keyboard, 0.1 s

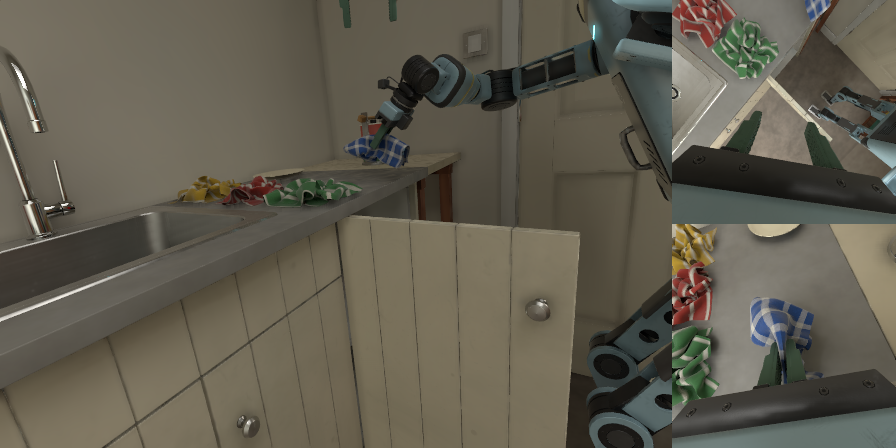R 107 57 1004, -54 75 38, 58 0 82, 8. L 73 -163 623, 2 96 27, 99 1 -10, 61. Base. Camera 1064, -3 26 96, 99 12 0

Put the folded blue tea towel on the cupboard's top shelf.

R> r1 x3
